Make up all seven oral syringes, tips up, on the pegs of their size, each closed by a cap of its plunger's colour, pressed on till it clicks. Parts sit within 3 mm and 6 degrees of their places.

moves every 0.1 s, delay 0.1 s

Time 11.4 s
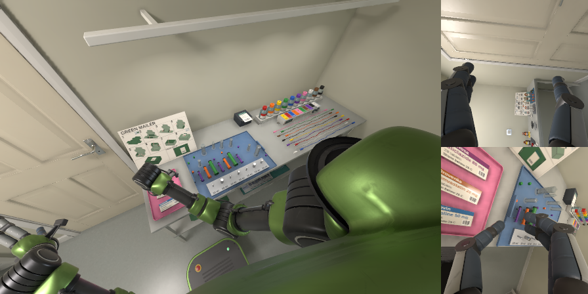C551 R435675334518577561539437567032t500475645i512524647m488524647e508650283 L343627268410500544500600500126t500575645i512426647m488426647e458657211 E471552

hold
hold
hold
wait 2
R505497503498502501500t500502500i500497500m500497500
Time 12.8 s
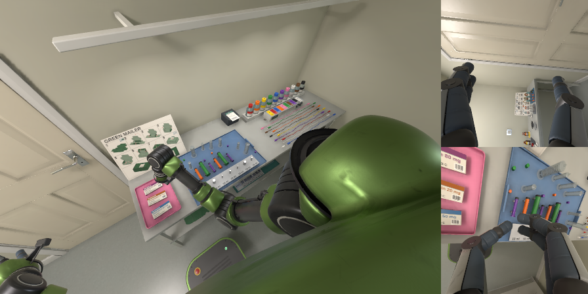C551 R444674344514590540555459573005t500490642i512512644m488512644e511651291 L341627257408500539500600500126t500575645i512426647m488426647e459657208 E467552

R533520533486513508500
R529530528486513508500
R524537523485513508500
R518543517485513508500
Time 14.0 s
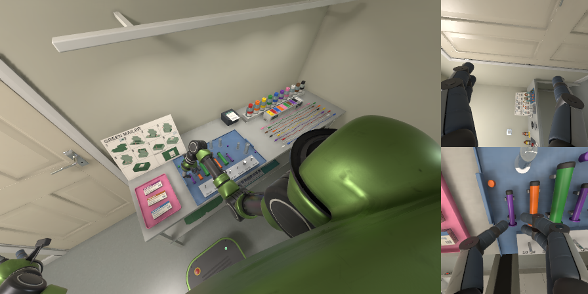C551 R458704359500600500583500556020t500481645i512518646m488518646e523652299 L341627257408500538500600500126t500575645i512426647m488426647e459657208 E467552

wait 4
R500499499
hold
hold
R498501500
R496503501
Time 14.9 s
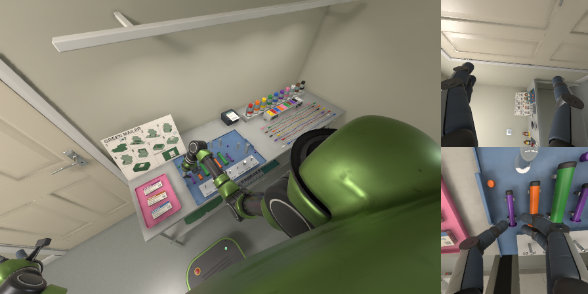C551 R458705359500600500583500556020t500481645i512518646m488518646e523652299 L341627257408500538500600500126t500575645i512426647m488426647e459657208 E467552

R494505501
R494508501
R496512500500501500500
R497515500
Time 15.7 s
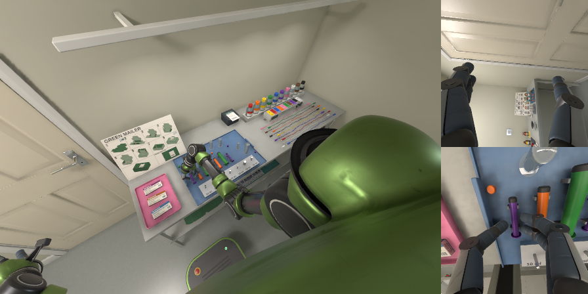C551 R455713360500600500583500556020t500481645i512518646m488518646e521652300 L341627257408500538500600500126t500575645i512426647m488426647e459657208 E467552

R500511499
R501507499
hold
hold
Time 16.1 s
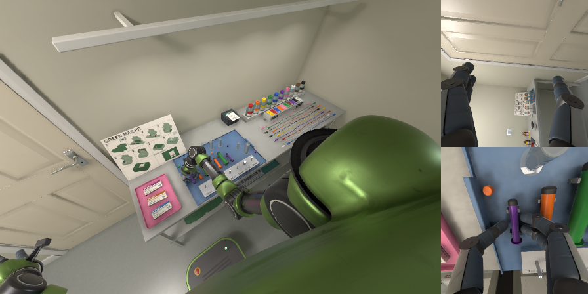C551 R455717359500600500583500556020t500481645i512518646m488518646e521652300 L341627257408500538500600500126t500575645i512426647m488426647e459657208 E467552

hold
Rt500503500i500496500m500496500
Rt500504500
Rt500504500i500495500m500495500
Rt500504500i500495500m500495500
Rt500504500i500495500m500495500
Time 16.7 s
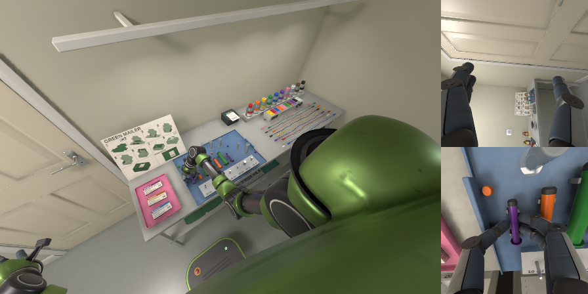C551 R455717360500600500583500556013t500484645i512514646m488514646e521652300 L341627257408500538500600500126t500575645i512426647m488426647e459657208 E467552

Rt500499500i500495500m500495500
Rt500504499i500497499m500497499
Rt500511495i500492496m500492496
Rt500519491i500488494m500488494
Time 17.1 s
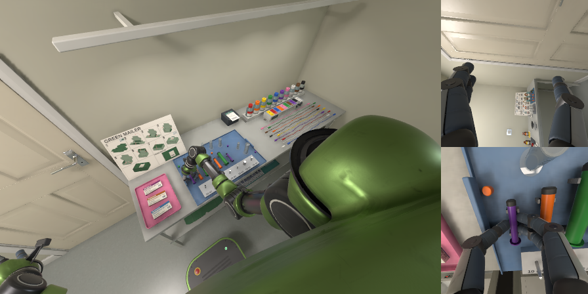C551 R455717360500600500583500556010t500484646i512511647m488511647e521652300 L341627257408500538500600500126t500575645i512426647m488426647e459657208 E467552

Rt500519491i500487494m500487494
Ri500486494m500486494
R501495499503500501500
R501490499506500503500
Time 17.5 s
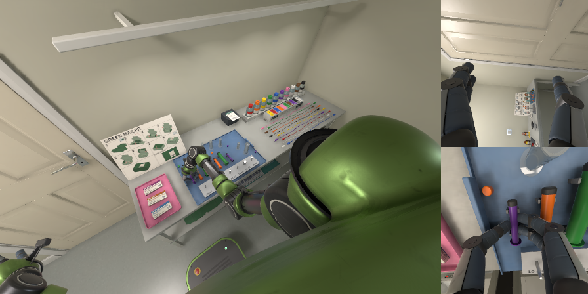C551 R455717360500600500583500556007t500488644i512512646m488511646e521652300 L341627257408500538500600500126t500575645i512426647m488426647e459657208 E467552

R501484498511501506500
R502479497514501509500
R503476496518501511500
R504476496520501512500
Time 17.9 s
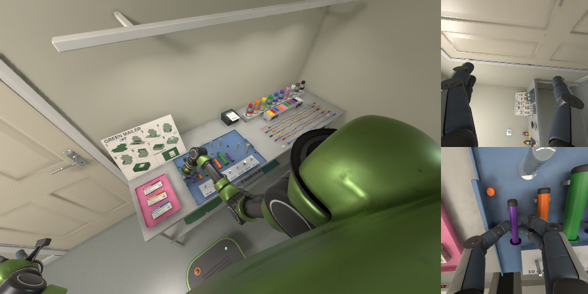C551 R455713359495599510583499555007t500488644i512512646m488511646e525654294 L341627257408500538500600500126t500575645i512426647m488426647e459657208 E467552

R505476495522502512500
R506477495522502512500
R507477494522502512500
R508479493522502513500
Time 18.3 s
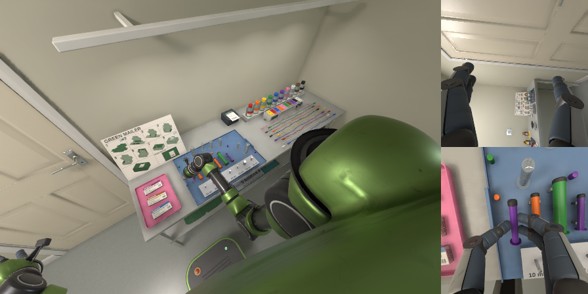C551 R456705359482593533585498553007t500488644i512512646m488511646e534657282 L341627257408500538500600500126t500575645i512426647m488426647e459657208 E467552

R510480491522502513500
R512482489522501513500
R515485487522501513500
R517488487522501513500
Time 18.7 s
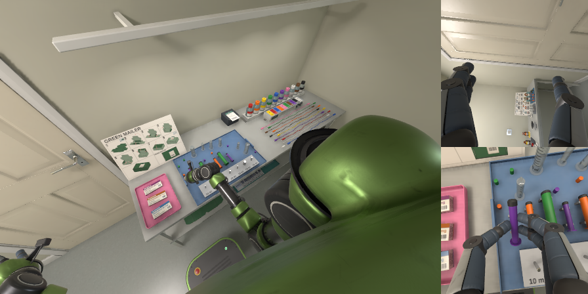C551 R458698357470578555586497551007t500488644i512512646m488511646e545658269 L341627257408500538500600500126t500575645i512426647m488426647e459657208 E467552

R518491486522502513500t500516493i500485493
R519494485522502513500
R520497484522502513500
R521499484523502513500
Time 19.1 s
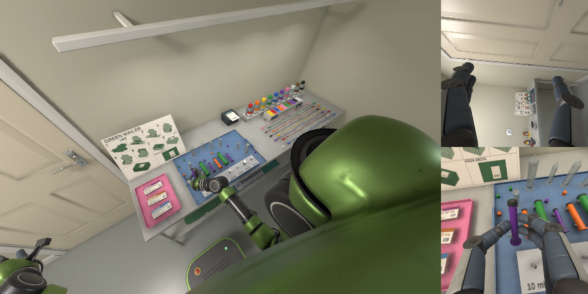C551 R463694353461557572587498549007t500487644i512511646m488511646e556655256 L341627257408500538500600500126t500575645i512426647m488426647e458657209 E467552

R521501485522502512500
R521502486522502512500
R520502486522502512500
R520502487521502512500
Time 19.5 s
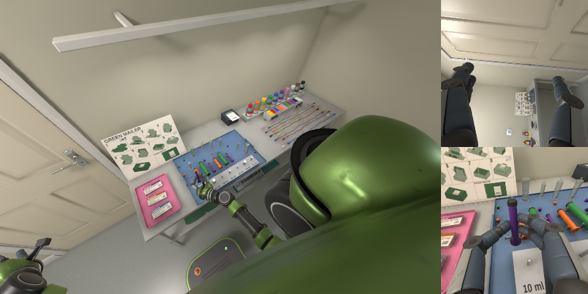C551 R470693349456532584588499547007t500487644i512511646m488511646e563651247 L341627257408500538500600500126t500575645i512426647m488426647e458657209 E467552

R520502487520503511500
R520501488518503510500
R516502491513502507500
R511503495
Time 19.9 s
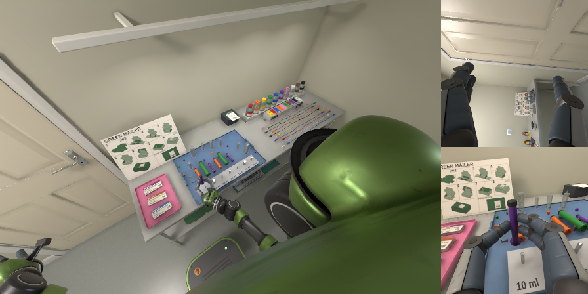C551 R476694344456508589589500545007t500487644i512511646m488511646e566650244 L341627257408500538500600500126t500575645i512426647m488426647e458657209 E467552

R505503498
R502503500
hold
hold
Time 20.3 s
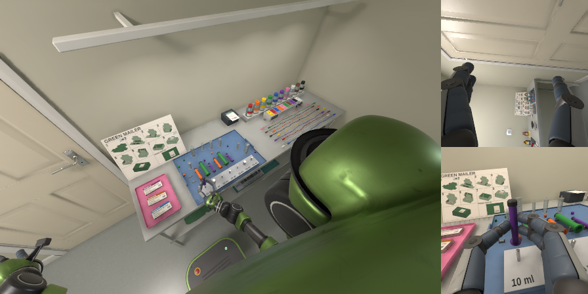C551 R478695343456500590590500544007t500487644i512511646m488511646e565650243 L341627257408500538500600500126t500575645i512426647m488426647e458657209 E467552

R500500499
R500500499
hold
hold
hold
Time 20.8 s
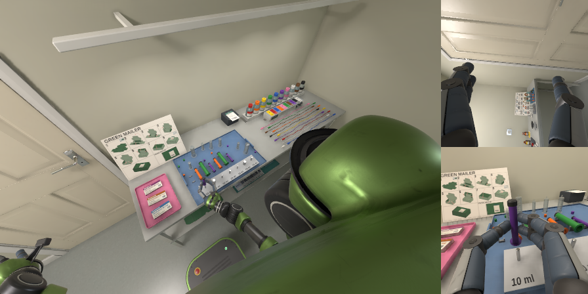C551 R478696343456501590590500544007t500487644i512511646m488511646e565650244 L341627257408500538500600500126t500575645i512426647m488426647e458657209 E467552

R502503499
R503506499499500499500
R503510499
R502511499
R501513499
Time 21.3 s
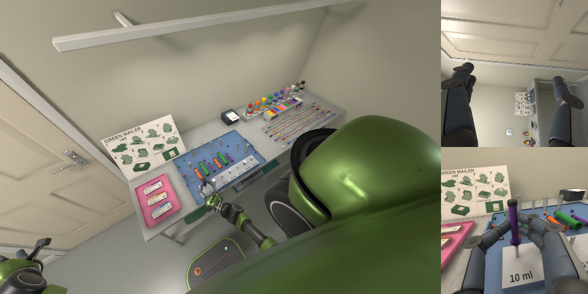C551 R479698343456502590590499544007t500487644i512511646m488511646e565650244 L341627257408500538500600500126t500575645i512426647m488426647e458657209 E467552

R500514499
R500518500
R500521500
R501522500
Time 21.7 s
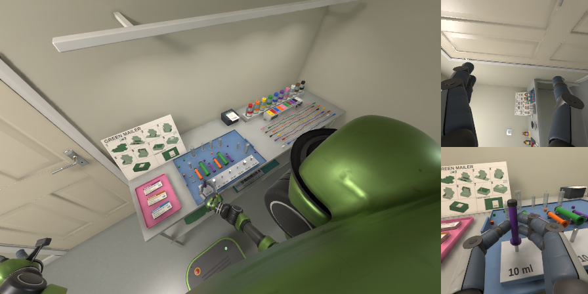C551 R479703343456502590590499544007t500487644i512511646m488511646e563651245 L341627257408500538500600500126t500575645i512426647m488426647e458657209 E467552

R501519499
R501512499
hold
hold
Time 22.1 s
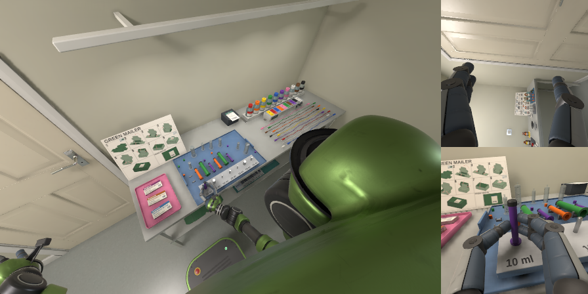C551 R479709343456502590590499544007t500487644i512511646m488511646e561652248 L341627257408500538500600500126t500575645i512426647m488426647e458657209 E467552

R501501499
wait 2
R500500500t500508497i500492497m500492497
R500499500t500499500i500499500m500499500
Rt500499500i500502500m500501500
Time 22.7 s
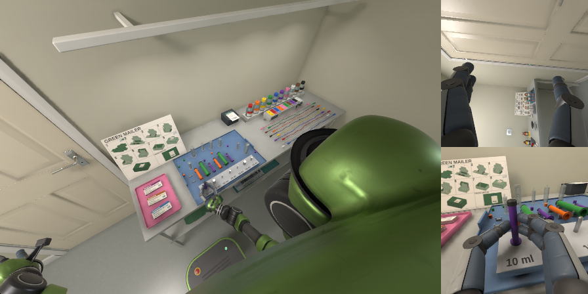C551 R479709343456502590590499544007t500487644i512512646m488511646e560652249 L341627257408500538500600500126t500575645i512426647m488426647e458657209 E467552

R500498499t500498500i500503500m500503500
R500496499498500498500t500497500i500504500m500504500
R500493500495499497500t500492500i500509500m500510500
R499489504490499494500t500491500i500509500m500510500
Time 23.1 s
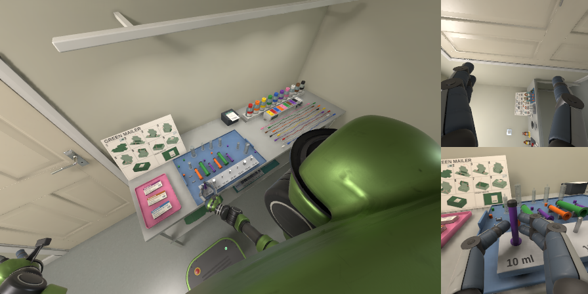C551 R479708342456503590590499544014t500483645i512515647m488515647e561652248 L341627257408500538500600500126t500575645i512426647m488426647e458657209 E467552

R499487509485499492500
R499487514482499490500t500496501i500504500
R499489518480499489500
R499492520479499488500
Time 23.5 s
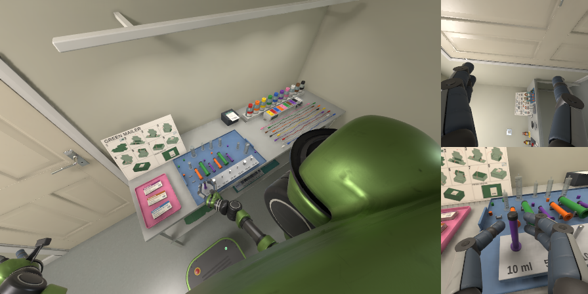C551 R478705345455521587589498546031t500475645i512523647m488524647e562651244 L341627257408500538500600500126t500575645i512426647m488426647e458657209 E467552

R499494520478499487500
R499496521478499487500
R499497521478499486500
R499498521477499486500
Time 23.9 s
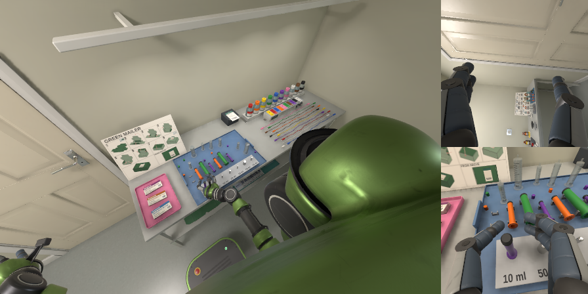C551 R477703352458547578587497548032t500475646i512524647m488524647e558652245 L341627257408500538500600500126t500575645i512426647m488426647e458657209 E467552

R499497521477499487500
R499498522477500487500
R498498522478500487500
R498498522478499487500
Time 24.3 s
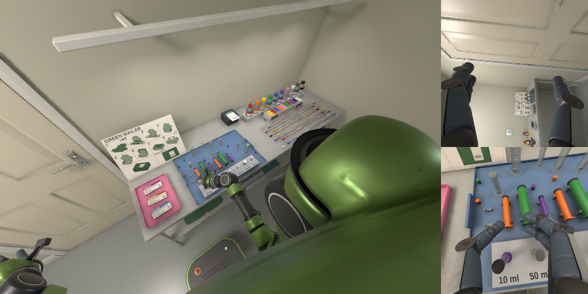C551 R476703359466571562586497550032t500475646i512524647m488524647e550656254 L341627257408500538500600500126t500575645i512426647m488426647e458657209 E467552

R498498521478499487500
R498498521478499487500
R497499521478499487500
R496499522478498488500
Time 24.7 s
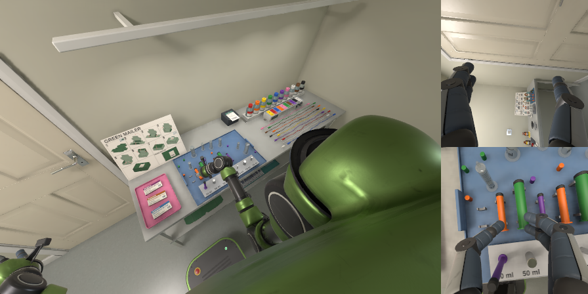C551 R476703365477588542585497552032t500475646i512524647m488524647e542658271 L341627257408500538500600500126t500575645i512426647m488426647e458657208 E467552

R496499522479498488500
R497499521479498488500
R497501521479499488500
R497504520481499489500
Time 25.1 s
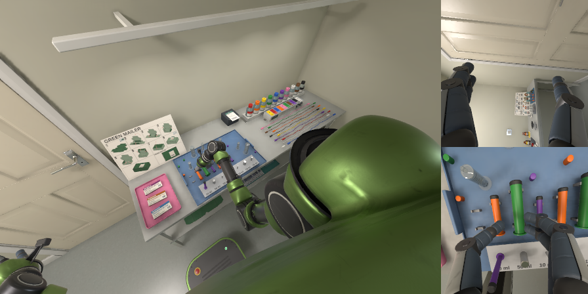C551 R474704372489598519584499555032t500475646i512524647m488524647e533656291 L341627257408500538500600500126t500575645i512426647m488426647e459657208 E467552

R497506517483499490500
R498508511
R500508505
R501506500
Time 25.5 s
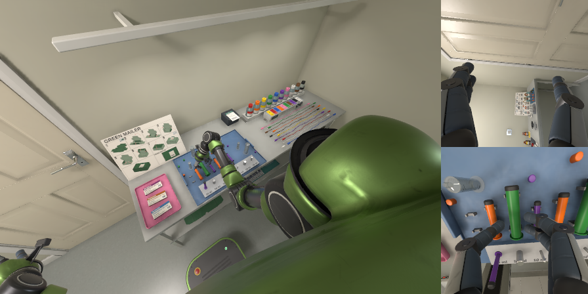C551 R474706377500600501583500555032t500475646i512524647m488524647e525650307 L341627257408500538500600500126t500575645i512426647m488426647e459657208 E467552

R501504499500500500500
hold
hold
hold
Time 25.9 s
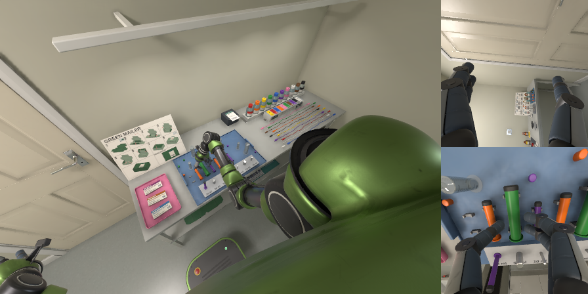C551 R474708377500600500583500555032t500475646i512524647m488524647e525650308 L341627257408500538500600500126t500575645i512426647m488426647e459657208 E467552

hold
hold
hold
R500501499
R500504499
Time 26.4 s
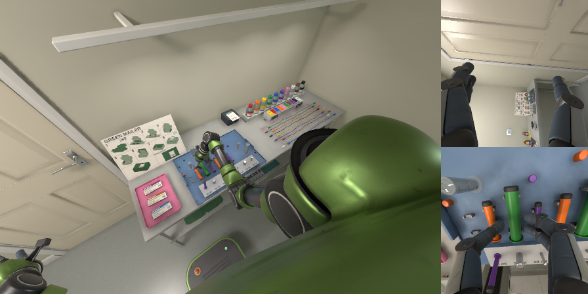C551 R474708377500600500583500555032t500475646i512524647m488524647e525650308 L341627257408500538500600500126t500575645i512426647m488426647e459657208 E467552

R500510500
R500514500
R500516500
R500515499500499500500
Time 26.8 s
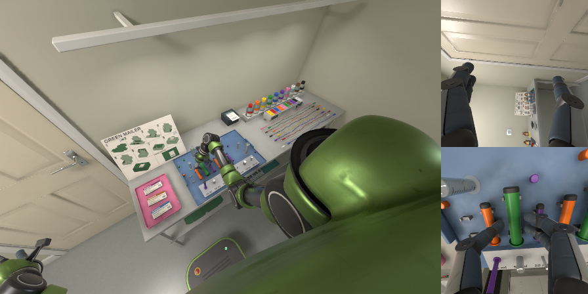C551 R474711377500600500583500555032t500475646i512524647m488524647e525649308 L341627257408500538500600500126t500575645i512426647m488426647e459657208 E467552

R500512499
R501508499
hold
hold
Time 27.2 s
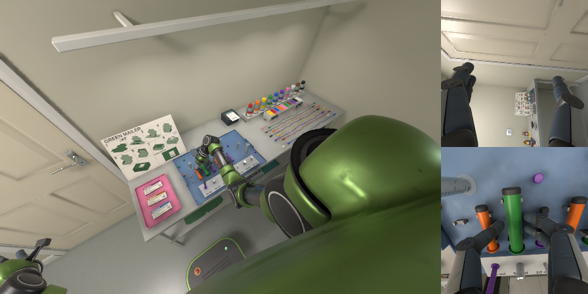C551 R473715377500600500583500556032t500475646i512524647m488524647e524649309 L341627257408500538500600500126t500575645i512426647m488426647e459657208 E467552

hold
Rt500505500i500496500m500496500
Rt500506500i500495500m500495500
Rt500506500i500495500m500495500
Rt500506500i500495500m500495500
